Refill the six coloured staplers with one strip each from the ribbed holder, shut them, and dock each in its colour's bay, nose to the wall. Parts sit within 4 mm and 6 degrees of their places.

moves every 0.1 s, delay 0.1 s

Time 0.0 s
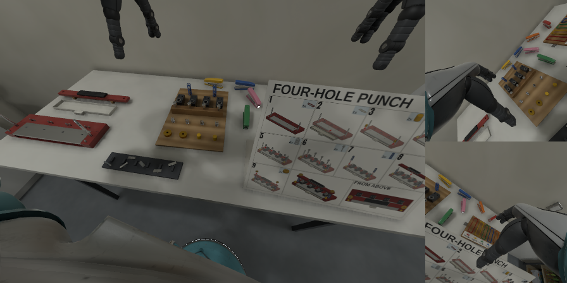C553 R564522321500600500533500595096t515488623i521606624m504606625e606502252 L459526338500600500467500406096t515512623i521394624m504394625e388513301

hold
Lm500502500
Li498500500m500519499
Li496500500m500544485
Li495500500m501554462
Lm502540457
Li498500500m502517470
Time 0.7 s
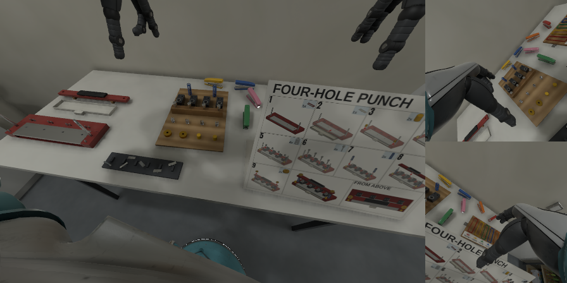C553 R564522321500600500533500595096t515488623i521606624m504606625e606502252 L459526338500600500467500406073t515512623i516395624m505452591e388513301

Lm501504488
Lm500501494
Lm500500495
Rm500498500
Ri498500500m500481499
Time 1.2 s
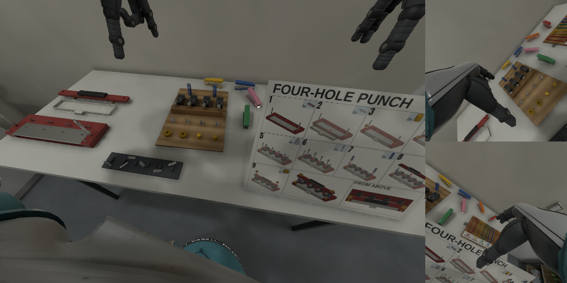C553 R564522321500600500533500595096t515488623i521606624m504606625e606502252 L459526338500600500467500406072t515512623i515394624m506456575e388513301

Ri496500500m500456485
Ri495500500m501446462
Rm502460457
Ri498500500m502483470
Rm501496488
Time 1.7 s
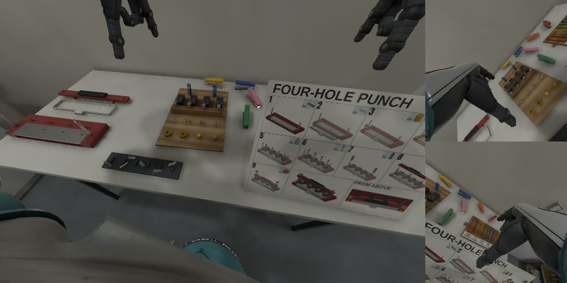C553 R564522321500600500533500595071t515488623i516604624m506544582e606502252 L459526338500600500467500406072t515512623i515394624m506456574e388513301

Rm500499494
Ri500499500m500500495
Rt500506501i500494501 L505503502501503500500t500494502i500505502
Rt500511501i500489501 L512508504502506500500t500489502i500511502
Rt500512501i500486498 L520515508503511500500t500489501i500511501
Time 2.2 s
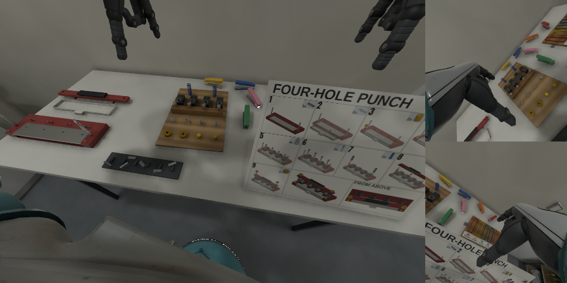C553 R564522321500600500533500595062t515494624i516598625m506544574e606502252 L461527339500600502463501407063t515507625i516400626m506456574e389513302

Rt500511499i499486492 L528520511504515500500t500489500i500512500
Rt500511493i500487485 L532523512504517500500t500491499i500510499
Rt500513485i501489486 L534524513504518500500t500490500i500511500
Rt500510484i501490491 L533524513505518500500t500488500i500512500
Rt501508489i501497497 L533523513505518500500t500488500i500511500
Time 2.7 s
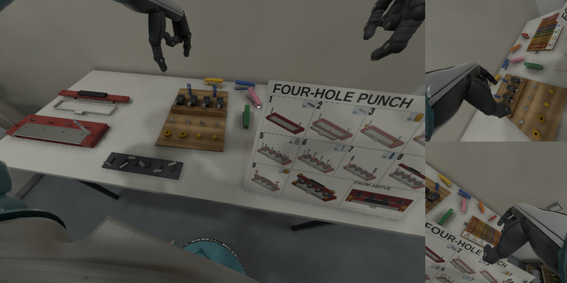C553 R564522321500600500533500595031t516514611i516576608m506544574e606502252 L478539345501600509436507423037t515490625i516419625m506456574e395518308

Ri500497499 L533523513505518501500t500490500i500505500
L533524513505518501500t500502500e518507513
Ri500499500 L533524513505518501500t500493498i500511498m500500499
Rt500504499i501496499m500500499 L533523512505518502500t500499500i500502500m500500501
Rt500502500i500499500m500499500 L533524512505518502500t500492499i500507499m500500499
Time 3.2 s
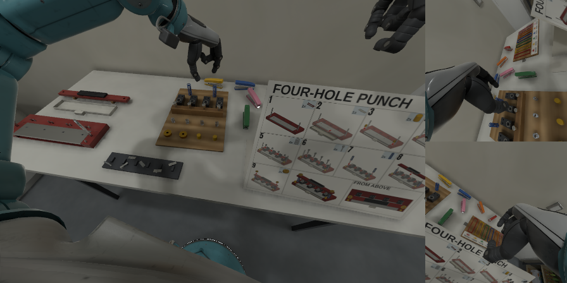C553 R564523321500600500533500595024t517519606i517572607m506544574e607503252 L496552353502599517414510450022t515480624i516430625m506457574e406523316

Rt500502499i500497499m500500499 L534523513506518502500t501482496i502516496m500500497
Rt501506499i501494498m500500497 L533523513506517503500t500500501i500497500m500500501
Rt500501500i500501500m500500501 L533523513505517503500t500506501m500500502
Rt500499501 L533524513505517503500t499510502m500500502
Rm500500502 L533524513506517503500i499496501e534509509
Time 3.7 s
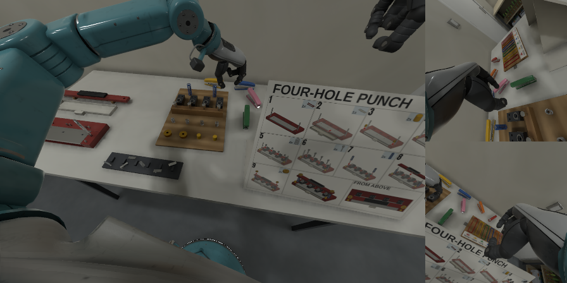C553 R564523321500600500533500595019t517523606i517571607m506543574e606502252 L515565360503597526402508482021t515478624i516428625m506457574e422529323

L533524512506517504500
L533522512506517504500
L528520510505515504500
L521515508504511503500
L513509505502507502500
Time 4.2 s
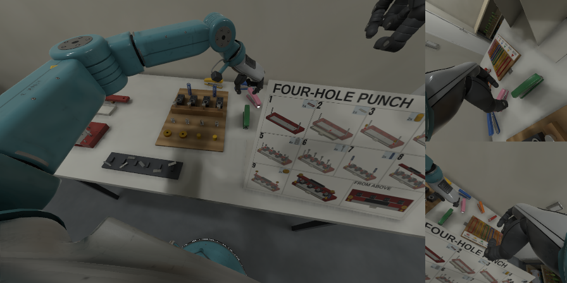C553 R564522321500600500533500595021t517522607i517572607m506543574e606502252 L530576366504594533401501510024t515480625i515426625m506457574e440534325

L506504503
L502501501501501500500
hold
hold
L500502500
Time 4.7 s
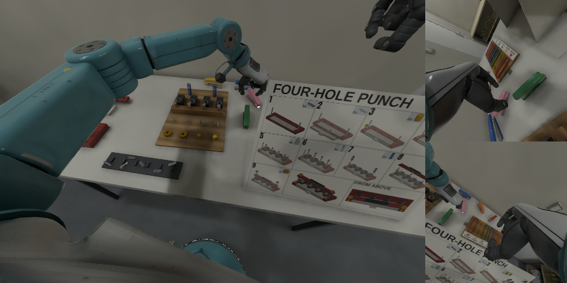C553 R564522321500600500533500595021t517522607i517572607m506543574e606502252 L532577367505594534401500513024t515480625i515426625m506457574e443535325

L501511500
L502522501
L502531501500501500500
L502534501
L501529501e503512499
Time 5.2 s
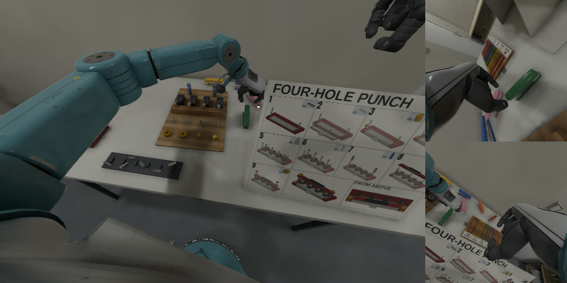C553 R564522321500600500533500595021t517522607i517572607m506543574e606502252 L533589367505594534401500514024t515480625i515426625m506457574e444542324

L501522500
L500513499
L500506500
hold
hold
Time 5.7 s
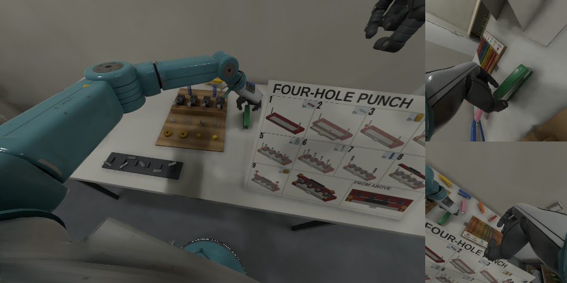C553 R564522321500600500533500595021t517522607i517572607m506543574e606502252 L533595367505594534401500514024t515480625i515426625m506457574e444544324

hold
Lt500493500i500505500
hold
Lt500494500i500506500
Lt500495500i500506500
Lt500495500i500506500
Lt500495500i500506500
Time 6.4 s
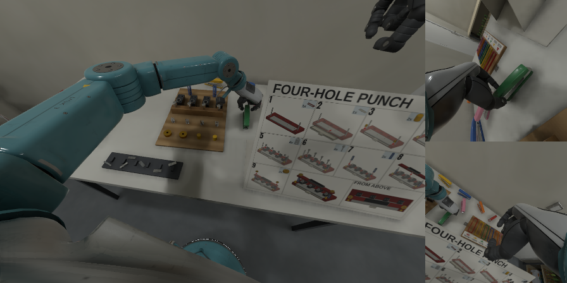C553 R564522321500600500533500595021t517522607i517572607m506543574e606502252 L533595367505594534401500514012t515472625i515434626m506457574e444544324

Lt500495500i500506500
Lt500495500i501506500
Lt500499499i500502499
Lt500493497i501508497m500500499
Lt501486495i502515495m500500497
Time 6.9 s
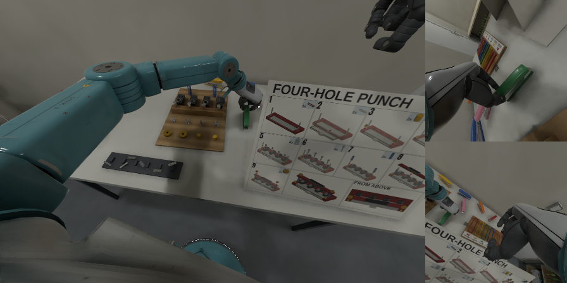C553 R564522321500600500533500595021t517522607i517572607m506543574e606502252 L533595367505594534401500514006t515468625i515439626m506457574e444544324

Lt502481493i503518493
R497502497499499501500 L500494500t502482494m500500497
R493505491498496503500 L500484500m500500497
R487510484497493505500 L500476500m500500497
R481514478496490507500 L501473499m500500497
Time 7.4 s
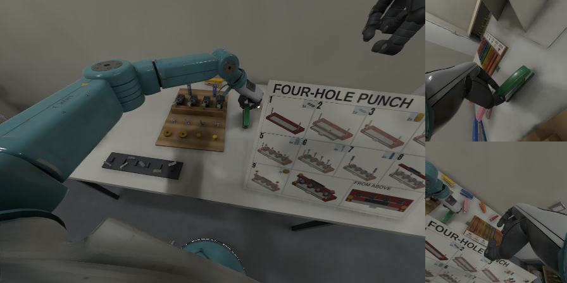C553 R562524318497600498529503596021t517522607i517572607m506543574e608504251 L533591367505594534401500514004t515467624i516441625m506456570e444542324

R478516475495488509500 L500479499
R477517474495487510500 L500489500m500500497
R480515476496488509500
R484511482496491507500 Lm500500497
R490507489497495504500
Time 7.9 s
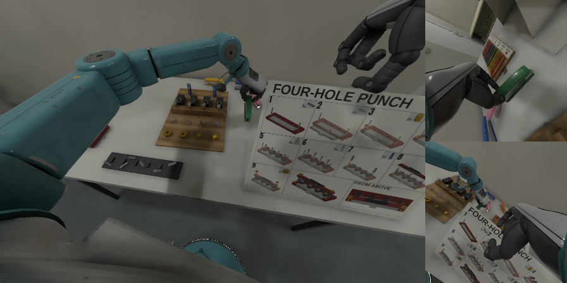C553 R550532305483598489507513599021t517522607i517572607m506543574e613511248 L533584367505594534401500514004t515467624i516441625m507456566e444539325

R495503495499498502500 Lm500499498
hold
hold
hold
R500498500 L500497500
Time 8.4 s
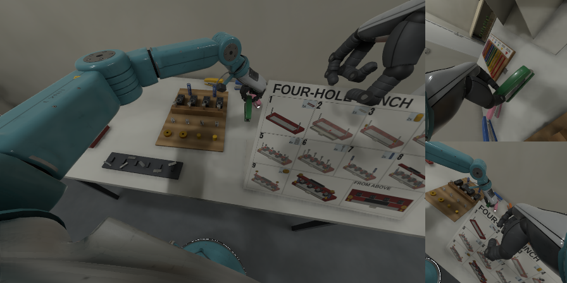C553 R548533303481597486503514599021t517522607i517572607m506543574e614512248 L533584367505594534401500514004t515467624i516441625m507455564e444539325

R500490499e497502505 L500489499e503507495
R499481498e494501508 L500479499501500500500e507510490
R499476498e492497508 L499475499e511505487
R500476499e491495507 L499476500e513498487
R501479501e491495506 L500480500e514495487
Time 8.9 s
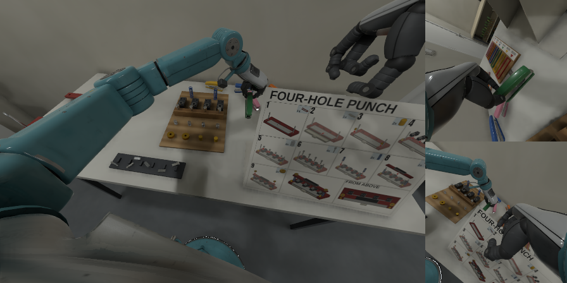C553 R550532306481597487503514599021t517522607i517572607m506543574e612519256 L535582371505594535401500514004t515467624i516441625m507455564e449549324

R501485502e492496504 L501487500e514494486
R501494502e494503505 L501495500499500500500e512500489
Re496506505 Le507505495
L500502501
L500499501
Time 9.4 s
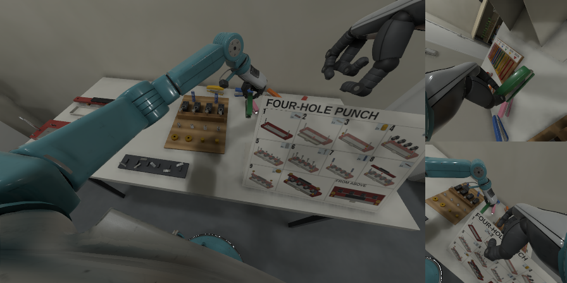C553 R551534309481597486503515599021t517522607i517572607m506543574e610526260 L536585373505594533401500514004t515467624i516441625m507455564e455555322

R499498499
hold
B502501505
B507504514
B514507526
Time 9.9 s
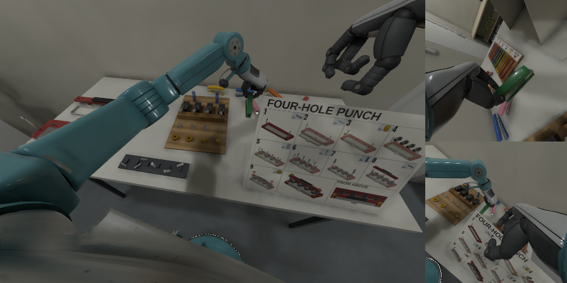C553 R551534309481597487503514599021t517522607i517572607m506543574e610526261 L535585374505594534401500514004t515467624i516441625m507455564e454555323

B520511537
B525514548
B528516556
B532518563
B535520569
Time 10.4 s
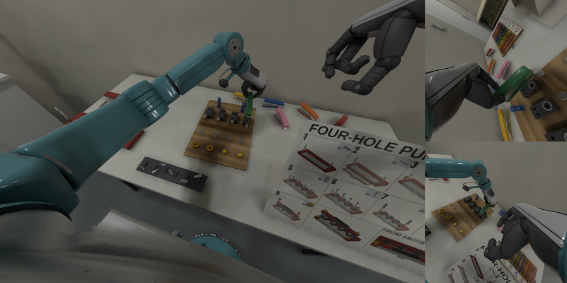C553 R551534309481597486503514599021t517522607i517572607m506543574e610526261 L535585374505594534401500514004t515467624i516441625m507455564e455555322

B537522573
B537522574
B537522574
B536522573
B534521569
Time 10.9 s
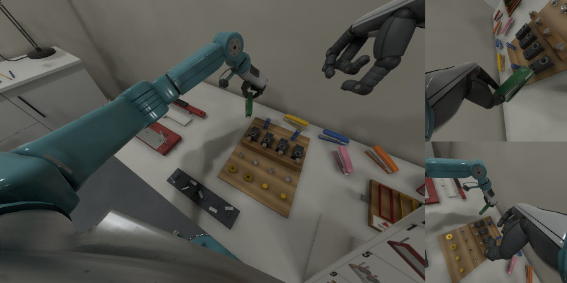C553 R551534309481597486503515599021t517522607i517572607m506543574e610526260 L535585374505594534401500514004t515467624i516441625m507455564e455555322

B532518563
B528516556
L501499499500500501500 B524513547
B519510537
B514507527
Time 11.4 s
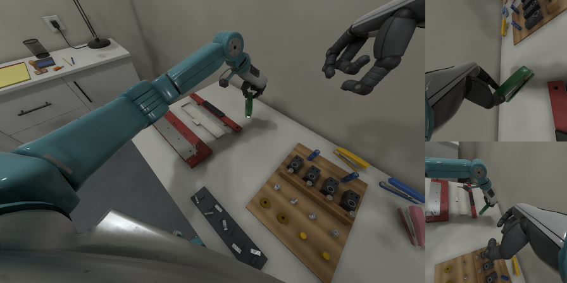C553 R551534309481597486503515599021t517522607i517572607m506543574e610526260 L536585374505594534401500514004t515467624i516441625m507455564e455555322

B508504515
hold
hold
R501511502499497502500e505505495 L502501491500504500500 B500500500
R501524508498494505500 L503504483499508500500
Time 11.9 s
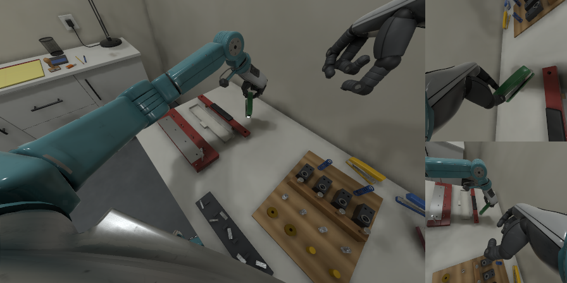C553 R551536310480597485501515599021t517522607i517572607m506543574e611527260 L536585373505594534401500516004t515467624i516441625m507455564e455556322

R502532513498490509500 L504507474498513501500
R503535515498488511500 L505507466498516501500
R503531516497487512500 L506508463499517500500
R502525516497487513500 L505510463499518500500
R501522516498487514500 L505512463499518500500
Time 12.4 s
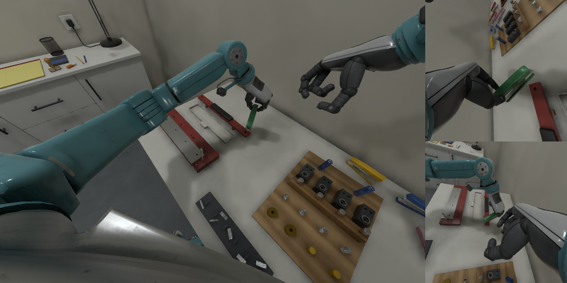C553 R551552317466590474477518596021t517522607i517572607m506543574e613542258 L539589355514595529410500544004t515467624i516441625m507455564e453562320

R502523516499487514500 L506513462499518500500
R503527517500488514500 L507515463499518500500
R502533516500489514500 L506517463500518500500
R502541515500490513500 L506518463500518499500
R501548513500491512500 L506518464501517499500
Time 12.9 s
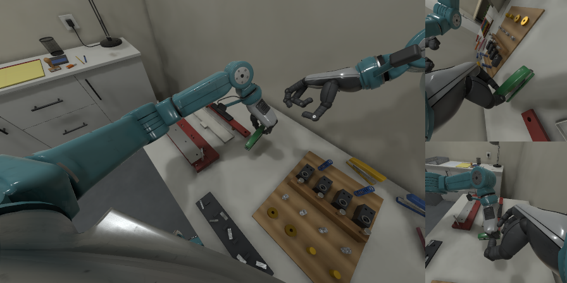C553 R552568326450579464452510587021t517522607i517572607m506543574e608556259 L543598334523594523430500571004t515467624i516441625m507455564e453569317

R501553510501493509500 L505519469501514499500
R501554508501495506500 L504518478500511499500
R500553506501496505500e488520500 L502516488500506500500
R500553504501497504500 L500514496
R501553503500498503500 L500512500
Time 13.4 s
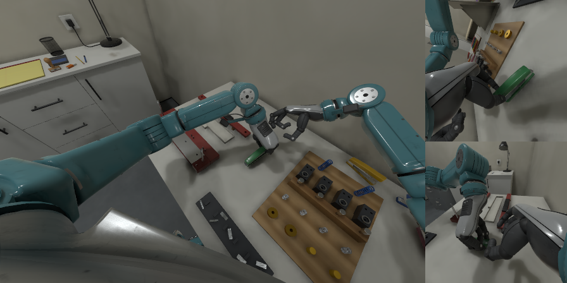C553 R552597330444572460443502582021t517522607i517572607m506543574e600569260 L544607324528594520442499582004t515467624i516441625m507455564e454574314

R499551502500498502500 L501511502
R493542497501499501500 L501507501
R488532492501499501500 L501503500
R486523490
R487518491
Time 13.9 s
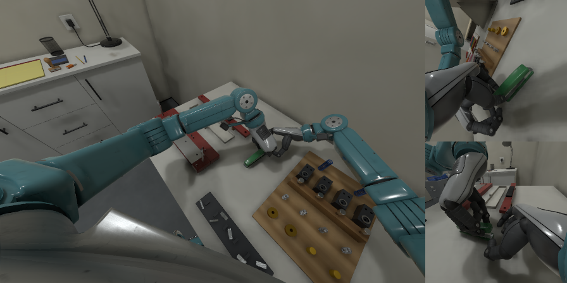C553 R548617327443570458441499581021t517522607i517572607m506543574e594578259 L545610325528594520442500582004t515467624i516441625m507455564e455575313

R492513495
R498508498
R500504500
hold
Lt503481493i503516494m500500499
Rt498500500i499501501
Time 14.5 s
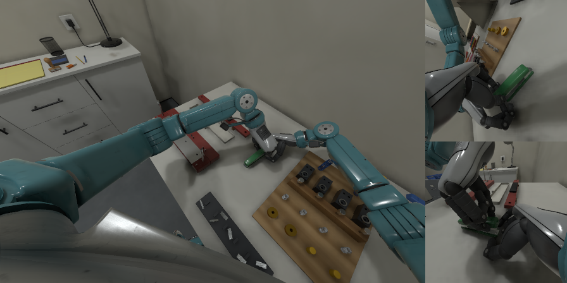C553 R546621326443571459441499581021t518521606i517572607m506543574e593580258 L545610325528594520442500582004t515467624i516441625m507455564e455575313

hold
hold
Rt499505500i500496501
R500501500t500505500
Ri501495500
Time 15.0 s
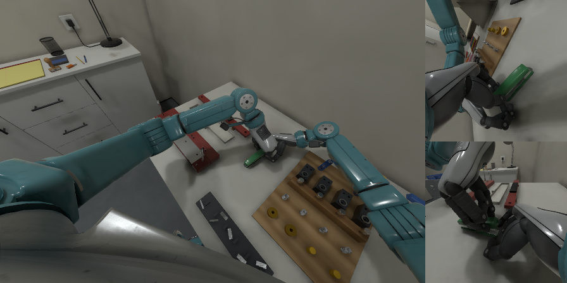C553 R546621326443571459441499581018t517523606i517570607m506543574e593580258 L545610325528594520442500582004t516466624i516440625m507455563e455575313

Ri501495500
Rt500502500i501495500
Ri500495500
Rt500503500i500495500
Rt500503500i499500500
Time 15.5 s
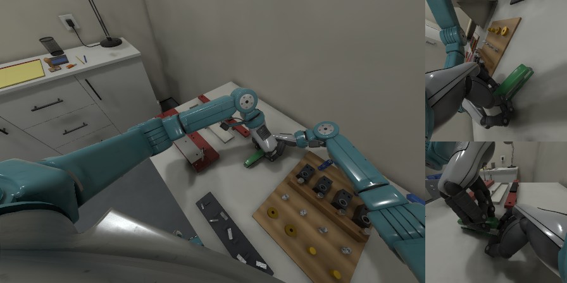C553 R546621326443571459441499581011t518527606i518563608m506543574e593580258 L545610324528594520442500582004t516466624i516440625m507455563e455575313

Ri500501500
Rt500502499i501496499m500500499 Lt503483494
Rt500505498i501492497m500500497
Rt500508496i502489495 L500499500
Rm500500497 L498493499498500502500
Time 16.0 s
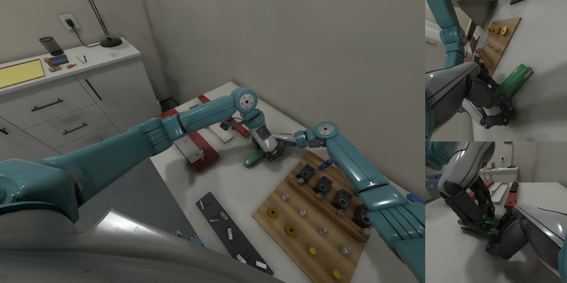C553 R546621326443571459441499581008t518530606i518563608m506543572e593580257 L545610324528594520442500582004t516467624i516440625m507455563e455575313

Rt501509496i502489495m500500497 L497487499496500505500
Rt500509496m500500497 L495483497495500507500
Rm500500497 L494481496495500507500
L492482495495500507500
Rm500500497 L490484494494500508500
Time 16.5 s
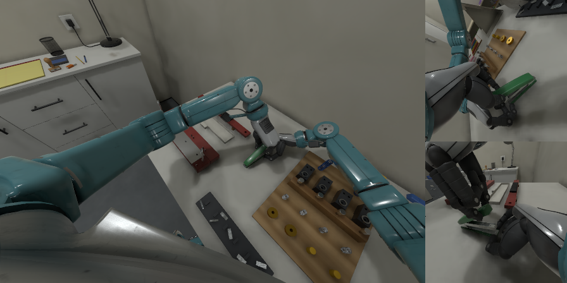C553 R546621326443571459441499581008t518530606i518563608m506543568e593580257 L541602322517598512442500582004t517466624i516440625m507455563e458570316

L489486493494500508500
Rm500500497 L488488492495500508500e498491505
L486490491495500507500
L484491489495500507500
Rm500501499 L482494487496499506500
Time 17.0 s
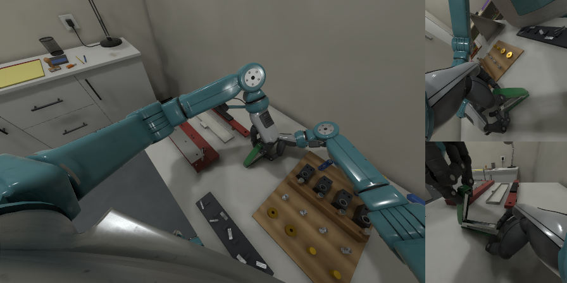C553 R546620326443571459441499581008t518530606i518563608m506543564e593580257 L534595317504600502442500582004t517467624i516440625m507455563e456566318

L481497486497500504500
L480501486498500502500
L480505486
L480508486
L481511487
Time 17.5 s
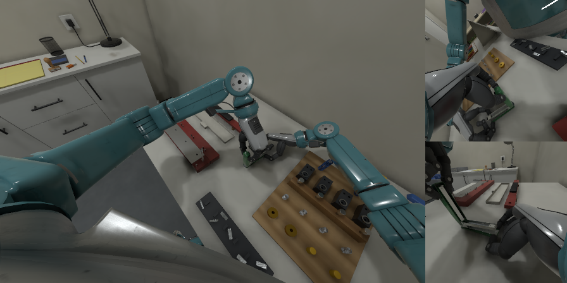C553 R546620326443571459441499581008t518530606i518563608m506544563e593580257 L523596309500600500442500581004t517466624i516440625m507455563e447571317

L483515488
L485518489
L488520491
L490521493
L492522495
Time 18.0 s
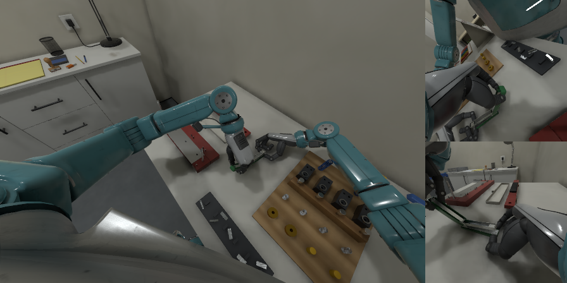C553 R546620326443571459441499581008t518530607i518563608m506544563e593580257 L515606304500600500442500581004t517467624i516440625m507455563e437577314

L495521496
L497518498
L498514499
L499508499
hold
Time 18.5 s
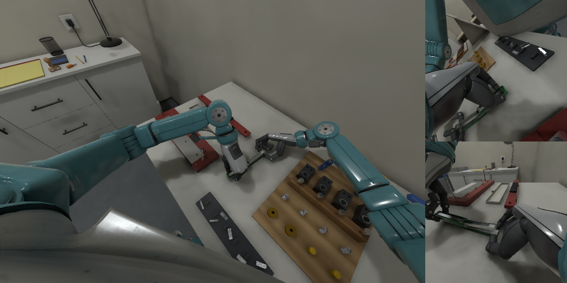C553 R546620326443571459441499581008t518530607i518563608m506544563e593580257 L514614303500600500442500581004t517467624i516440625m507455563e435581311

hold
R500500500t500507497i501491496 Lt501487496i502513496
R500499500t500502499i500497499 L500500500t500496499i500505499
R501498500t500499500i500501500 L500499500t500501500i500499500
R502497501t500498500 L500496500t500501500
R506491505t500497500i500502500 L500488500t500501500i500498500
R511486507501499500500t500497500i500503500 L500479500500499500500t500502500i500498500
